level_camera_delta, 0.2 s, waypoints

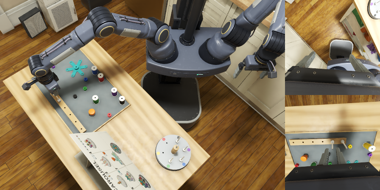R -382 1055 545, 0 100 0, -70 0 72, 22. L 512 890 560, 0 100 0, -100 0 -1, 110. Base. Camera 1185, 4 89 45, 100 -5 0

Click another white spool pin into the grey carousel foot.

R499518499500500500500 L500500500 B500500500
